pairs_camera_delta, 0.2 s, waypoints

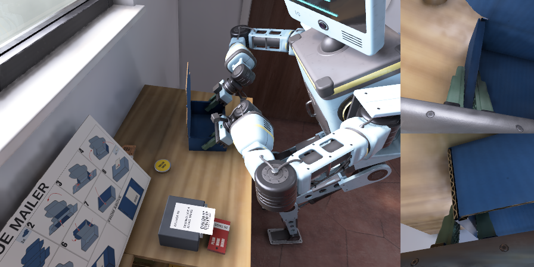R 34 -120 1099, -67 54 51, 0 69 -72, 21. L 21 43 945, -68 53 51, -1 -70 72, 9. Base. Camera 719, 4 -72 -70

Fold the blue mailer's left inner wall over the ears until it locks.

R: position x=-2 y=+1 z=+0 rotation rx=+0.0 ry=+0.1 rz=-0.1 | L: position x=-1 y=+13 z=+12 rotation rx=+0.1 ry=+0.2 rz=-0.2 grip=-2 | base forward=+0 left=+0 turn_left=+0.0
